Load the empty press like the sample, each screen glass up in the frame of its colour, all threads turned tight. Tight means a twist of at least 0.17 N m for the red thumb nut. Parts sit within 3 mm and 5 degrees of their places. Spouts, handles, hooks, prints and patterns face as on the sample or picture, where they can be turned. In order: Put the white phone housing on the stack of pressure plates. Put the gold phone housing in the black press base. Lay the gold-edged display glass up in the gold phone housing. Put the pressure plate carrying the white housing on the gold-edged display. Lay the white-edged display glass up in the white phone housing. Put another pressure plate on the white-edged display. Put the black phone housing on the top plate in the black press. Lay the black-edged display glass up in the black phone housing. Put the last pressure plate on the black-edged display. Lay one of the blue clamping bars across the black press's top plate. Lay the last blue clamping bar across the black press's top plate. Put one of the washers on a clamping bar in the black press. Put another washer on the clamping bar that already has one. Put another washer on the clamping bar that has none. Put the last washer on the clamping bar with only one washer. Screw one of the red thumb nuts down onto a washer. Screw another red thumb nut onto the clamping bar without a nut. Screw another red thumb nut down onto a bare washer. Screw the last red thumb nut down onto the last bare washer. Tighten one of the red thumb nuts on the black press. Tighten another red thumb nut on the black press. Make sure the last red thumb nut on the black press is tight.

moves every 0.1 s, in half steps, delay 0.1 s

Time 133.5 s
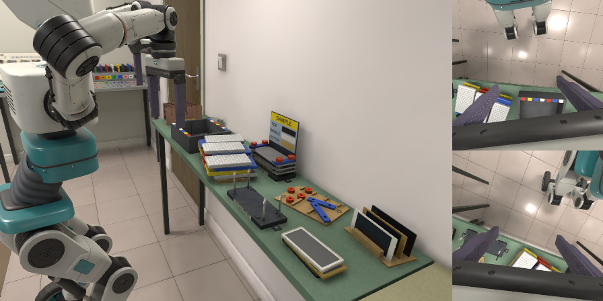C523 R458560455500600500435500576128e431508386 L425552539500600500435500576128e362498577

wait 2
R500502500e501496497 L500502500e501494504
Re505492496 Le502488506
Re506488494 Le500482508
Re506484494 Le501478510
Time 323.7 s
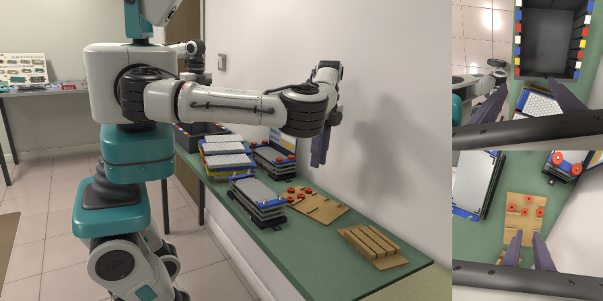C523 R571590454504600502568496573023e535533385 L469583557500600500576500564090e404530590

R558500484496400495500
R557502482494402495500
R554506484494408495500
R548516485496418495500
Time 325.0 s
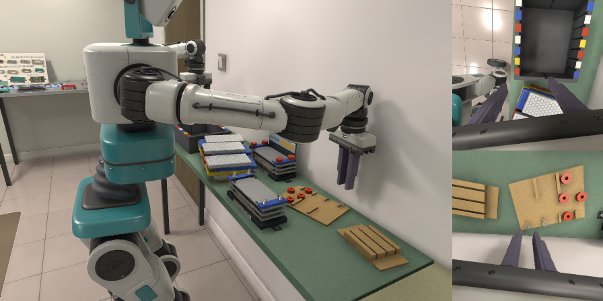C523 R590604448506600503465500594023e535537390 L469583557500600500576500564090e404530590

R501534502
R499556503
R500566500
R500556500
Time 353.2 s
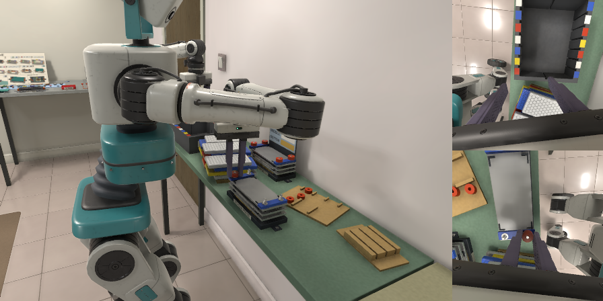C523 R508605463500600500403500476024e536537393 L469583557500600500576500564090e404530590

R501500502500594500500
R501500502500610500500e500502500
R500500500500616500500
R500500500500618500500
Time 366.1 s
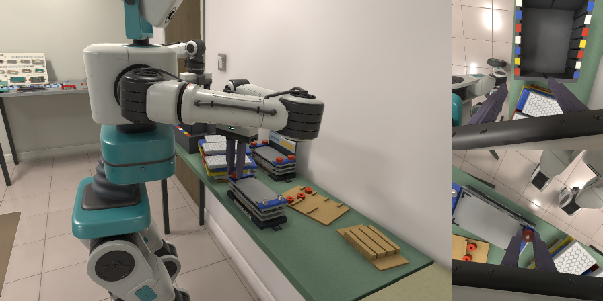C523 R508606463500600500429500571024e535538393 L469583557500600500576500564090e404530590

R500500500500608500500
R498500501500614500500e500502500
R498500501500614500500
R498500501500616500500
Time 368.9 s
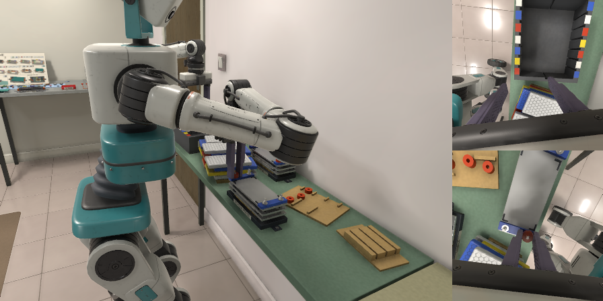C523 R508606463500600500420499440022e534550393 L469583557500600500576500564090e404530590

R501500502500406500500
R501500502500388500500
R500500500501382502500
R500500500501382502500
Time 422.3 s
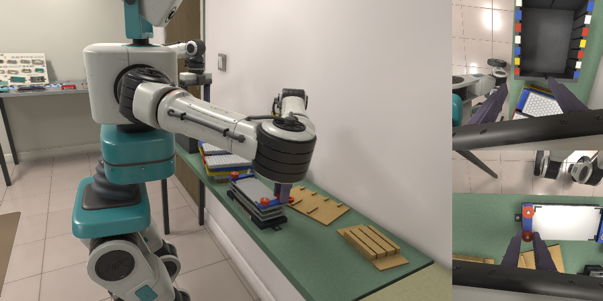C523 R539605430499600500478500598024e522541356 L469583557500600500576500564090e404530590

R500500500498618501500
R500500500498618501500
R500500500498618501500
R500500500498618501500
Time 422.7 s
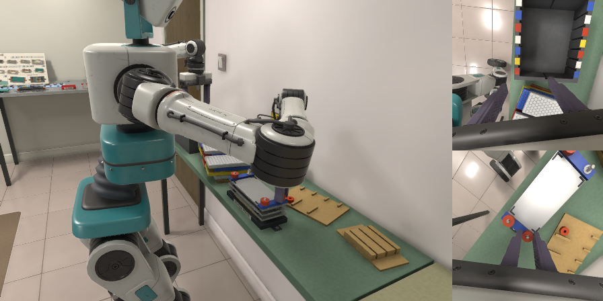C523 R539605430500600501561500579024e521543356 L469583557500600500576500564090e404530590

R501500502498618501500e503498503
R501500502498618501500
R501500502498618501500
R501500502498618501500
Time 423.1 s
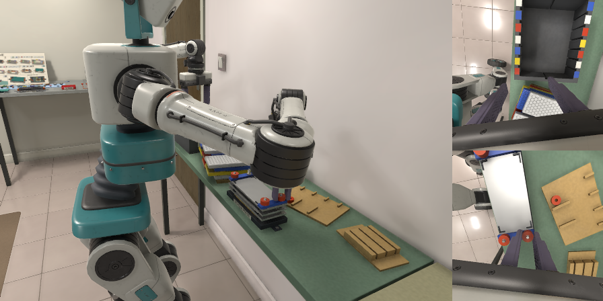C523 R539606430500600501600500502024e521543356 L469583557500600500576500564090e404530590

R501500502500618500500
R501500502500618500500
R503500501500618500500
R503500501500618500500
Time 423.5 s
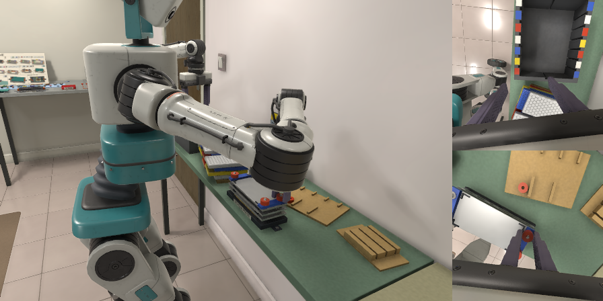C523 R539606430500600500565500424024e521545357 L469583557500600500576500564090e404530590

R503500501500618500500e500500500
R503500501500618500500
R503500501500618500500
R502500499500618500500
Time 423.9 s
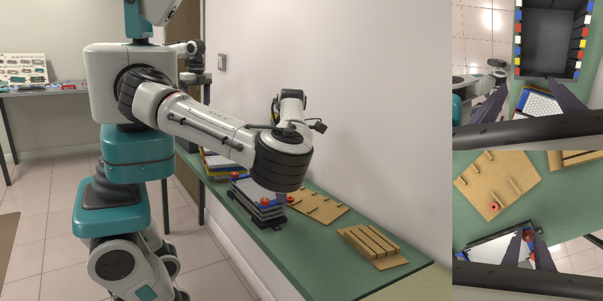C523 R539606430500600500483500401024e521545357 L469583557500600500576500564090e404530590

R502500499500618500500
R502500499500618500500
R502500499500616500510e501500502
R502500499498602501506
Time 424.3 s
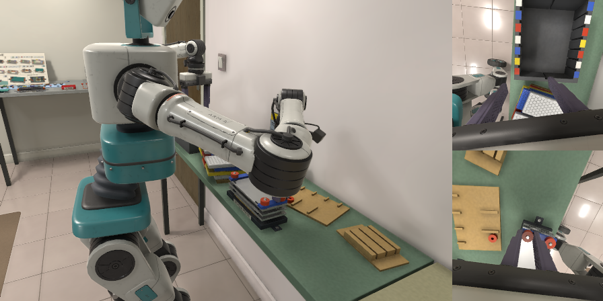C523 R539606430500600500413500450024e521547357 L469583557500600500576500564090e404530590

R502500499498580501500
R502500499500540500500
R502500499500502500500
R500500500500464500500
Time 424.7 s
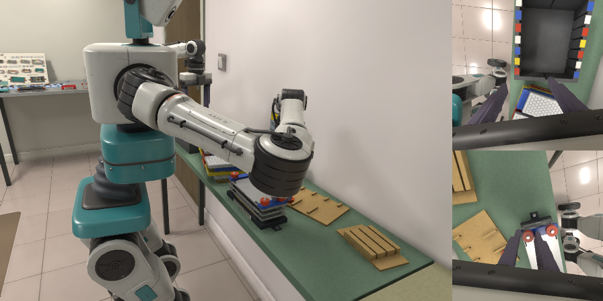C523 R539606430500600500400500494030e521547357 L469583557500600500576500564090e404530590

R498500501498436501500
R498500501500414500500
R500500500500398500500
R499500498500392500500
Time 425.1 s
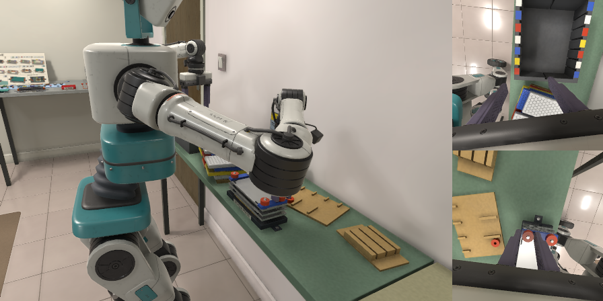C523 R539606430500600500416500445030e521547357 L469583557500600500576500564090e404530590

R500500500500390500500
R500500500500390500500e501488497
R500500500500390500500
R500500500500390500500
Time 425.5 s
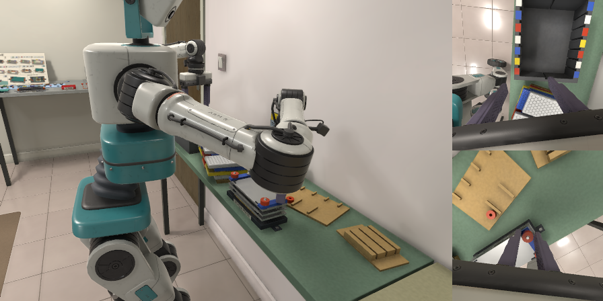C523 R539606430500600500483500401030e521546357 L469583557500600500576500564090e404530590

R500500500500390500500
R500500500500390500500
R500500500501392502500
R500500500501406502500
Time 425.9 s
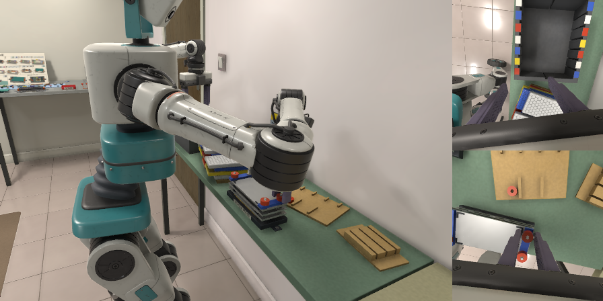C523 R539606430500600500561500421030e521545357 L469583557500600500576500564090e404530590

R500500500500424500490
R500500500500452500500
R500500500500478500500
R500500500500494500494
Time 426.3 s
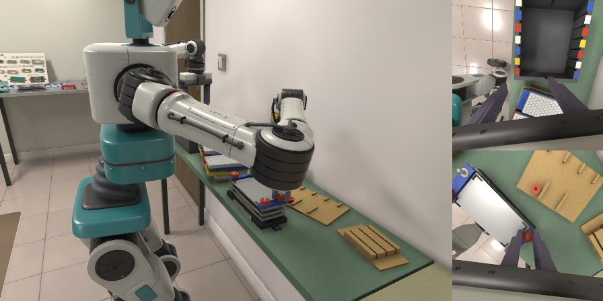C523 R539606430500600500591500458023e521544357 L469583557500600500576500564090e404530590

hold
hold
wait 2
R500500500500532500500
R500500500500566500500e499498496
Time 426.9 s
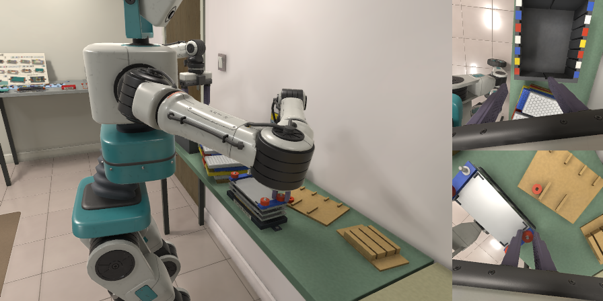C523 R539606430500600500591500459023e521544357 L469583557500600500576500564090e404530590

R500500500500590500500
R500500500500604500500
R500500500500612500500
R500500500500614500500
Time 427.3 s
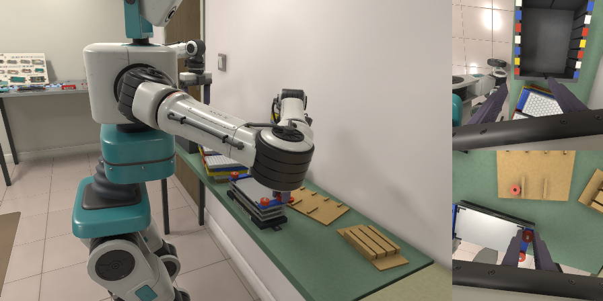C523 R539606430500600500550500414023e521545357 L469583557500600500576500564090e404530590

R500500500500614500500
R500500500500614500500e501500502
R500500500500614500500
R500500500498614501500
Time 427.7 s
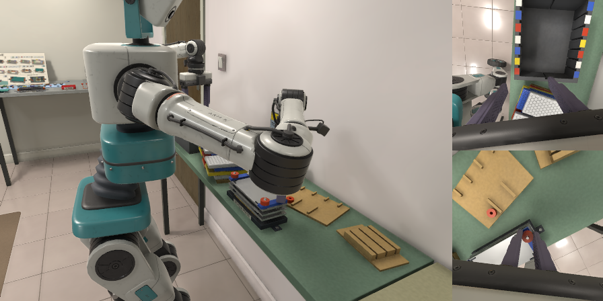C523 R539606430500600500468500405023e521546357 L469583557500600500576500564090e404530590

R500500500498614501500
R500500500498610501500
R501500502498598501500
R501500502498578501510
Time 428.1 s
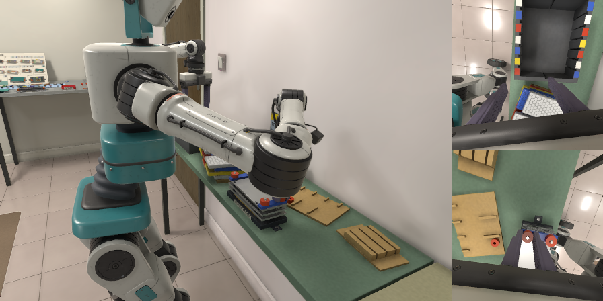C523 R539606430500600500408500461023e521547357 L469583557500600500576500564090e404530590

R501500502500544500509
R501500502500516500500
hold
hold
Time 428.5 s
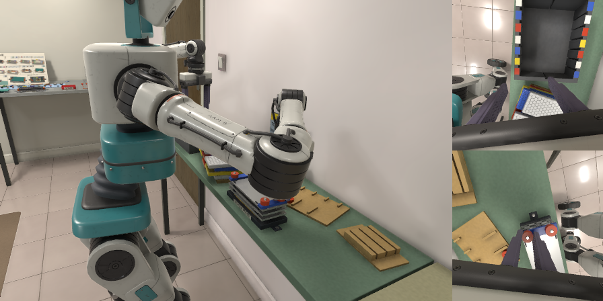C523 R539606430500600500400500498031e521548357 L469583557500600500576500564090e404530590

hold
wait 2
R500480500500498500500e504484501
R500456500500496500500
R501438502500490500500
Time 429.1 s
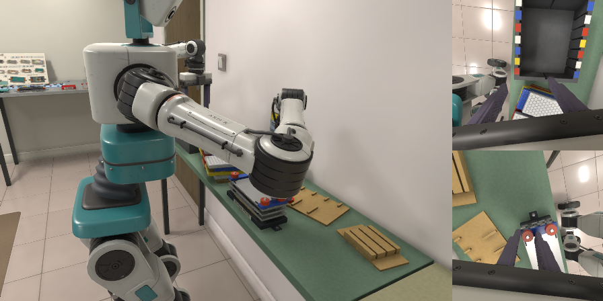C523 R539604430500600500400500497032e521547357 L469583557500600500576500564090e404530590

R502434506500478500500
R505450511500454500500
R509474514498428501500e514482517
R512490517498412501500e514480517
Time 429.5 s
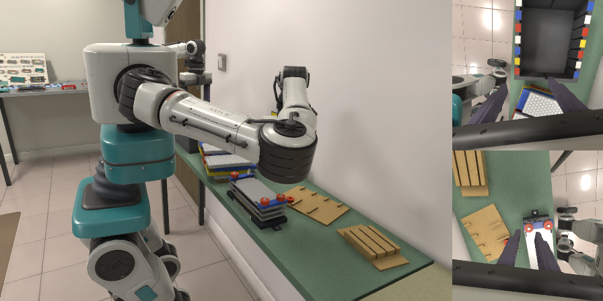C523 R540592431500600500402500478032e524542360 L469583557500600500576500564090e404530590

R513498521501402502500e512486517
R511500522501400502500e512494517
R511500522502400499500
R511500522502400499500
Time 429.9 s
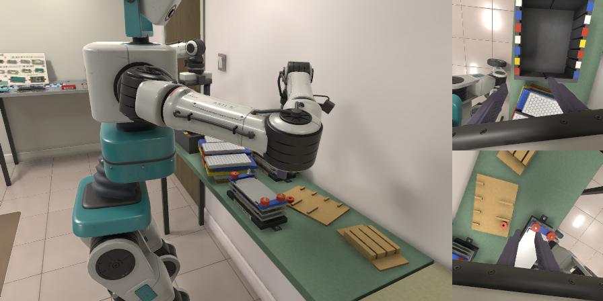C523 R542590435499600500440499420032e526539364 L469583557500600500576500564090e404529590

R513500521500398500500
R513502521500398500500
R511500522502400499500
R511500522502400499500
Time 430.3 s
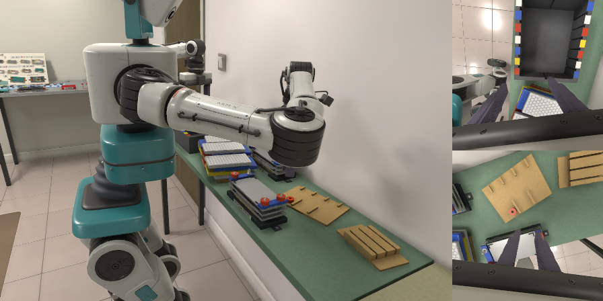C523 R545590440499600499512500401032e529539369 L469583557500600500576500565090e404530590

R513500521500398500500
R513500521500398500500
R511500522502400499500
R510500520502400499500
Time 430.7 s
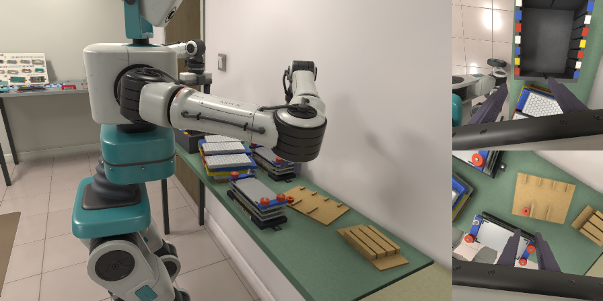C523 R547590445499600500577500436032e531539373 L469583557500600500576500564090e404530590

R510500520500400500500
R511500522500398500500
R511502522500400500500
R510506520500408500500
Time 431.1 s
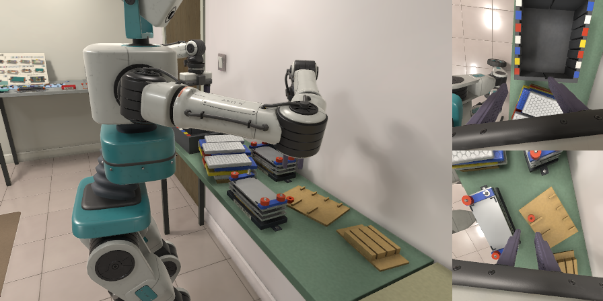C523 R549590449500600500600500506032e532539378 L469583557500600500576500564090e404530590

R510516518500418500500
R507540510502442499500
R504560505502468499500
R501560502500488500500
